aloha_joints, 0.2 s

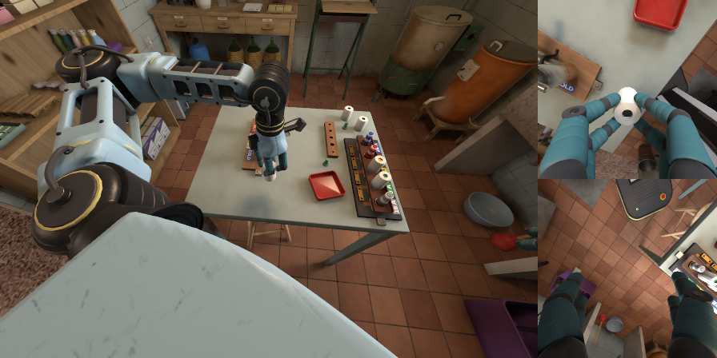R joints 113 76 -91 117 105 -107 -25, 388 -321 255, 0 0 -100, 38 93 0, 112, tips 19 -66 131, 19 66 131, -19 66 131, -19 -66 131. L joints 99 67 -94 132 -85 91 -54, 357 211 149, 0 0 -100, -50 -86 0, 16, tips 19 16 130, 19 -16 130, -19 -16 131, -19 16 130. Torso joints 707. Base. Head 35 57. Camera 110 40 544, 44 31 -84, 57 -82 0
[1.723, 1.161, -1.642, 2.311, -1.482, 1.583, -0.949, 0.14, 0.019, 0.016, 0.130, 0.019, -0.016, 0.130, -0.019, -0.016, 0.131, -0.019, 0.016, 0.130, 1.977, 1.335, -1.585, 2.040, 1.833, -1.865, -0.442, 1.00, 0.019, -0.066, 0.131, 0.019, 0.066, 0.131, -0.019, 0.066, 0.131, -0.019, -0.066, 0.131, 0.707, 0.000, 0.000, 0.000, 0.610, 0.995]

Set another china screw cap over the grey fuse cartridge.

[1.773, 1.154, -1.636, 2.299, -1.429, 1.612, -0.952, 0.01, 0.019, 0.007, 0.127, 0.019, -0.002, 0.125, -0.019, -0.001, 0.125, -0.019, 0.001, 0.125, 1.980, 1.332, -1.582, 2.036, 1.837, -1.870, -0.441, 1.00, 0.019, -0.066, 0.131, 0.019, 0.066, 0.131, -0.019, 0.066, 0.131, -0.019, -0.066, 0.131, 0.704, 0.000, 0.000, 0.000, 0.610, 0.995]
